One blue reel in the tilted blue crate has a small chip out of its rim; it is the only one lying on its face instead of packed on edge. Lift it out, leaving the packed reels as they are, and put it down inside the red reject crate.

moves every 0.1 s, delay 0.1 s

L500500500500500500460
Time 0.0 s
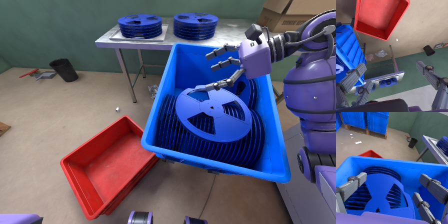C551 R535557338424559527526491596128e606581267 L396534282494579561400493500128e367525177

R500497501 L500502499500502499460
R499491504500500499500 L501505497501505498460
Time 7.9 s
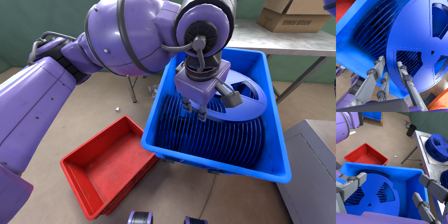C551 R532517355441576528530488595128e601533292 L525569308521595522564469570031e434536317

hold
L493492502502499499500
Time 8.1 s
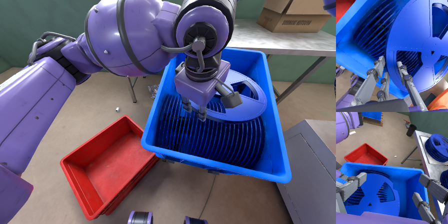C551 R532517355441576528530488595128e601533292 L525569309521595523564469570031e434536317

L484484503502498499500e481485497
L474477505501497499500e469472493
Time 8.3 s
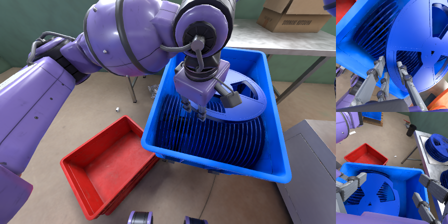C551 R532517355441576528530488595128e601533292 L523568309521595523564468570031e433535317

L468474507501497499500e463471489
L461472510501496499500e459477484
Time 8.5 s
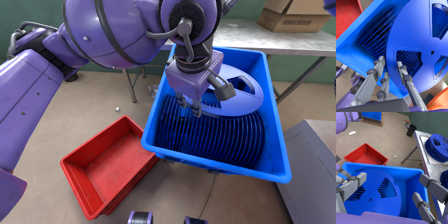C551 R532517355441576528530488595128e601533292 L520564309521595524563468571031e427529315

L456473512501494499500
L453475514501494499500
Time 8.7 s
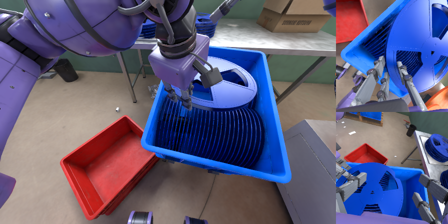C551 R532517355441576528530488595128e601533292 L510557312521595525560468573031e418524312

L452478515501494500500
L451480517501493500500
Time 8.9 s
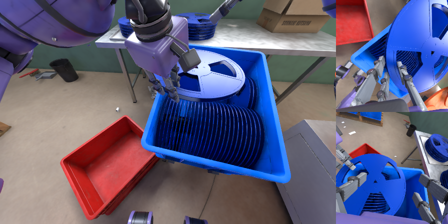C551 R532517355441576528530488595128e601533292 L499552315520594526556467576031e408522307

L451483518501493500500
L450487519501493500500e461490465
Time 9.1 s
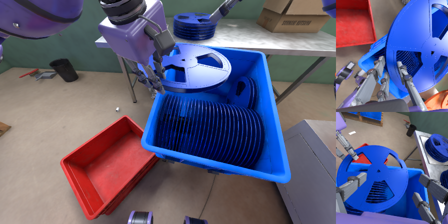C551 R532517355441576528530488595128e601533291 L488547319519595526553468579031e398520301

L450491520501493500500e463491463
L450495521501492499500e467494462
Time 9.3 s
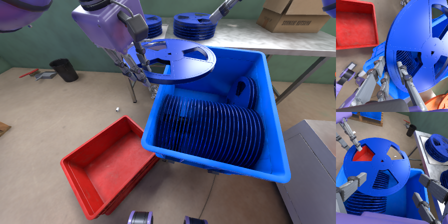C551 R532517355441576528530488595128e601533292 L477545323517595527549468581031e390518293

L450499522501492500500e471493463
L450505523502493500500
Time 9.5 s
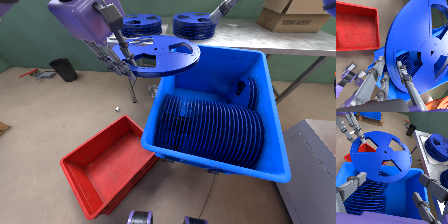C551 R532517355441576528530488595128e601533292 L466543327517595528544468584031e382516285

L451510522502493500500
L453517521501493500500
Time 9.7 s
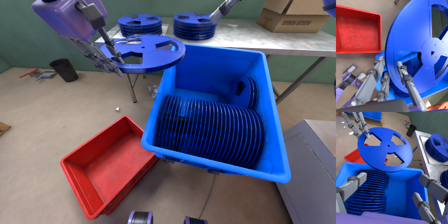C551 R532517355441576528530488595128e601533292 L455545333515595529540468586031e376515277

L456523521501493500500
L459530519502494500500
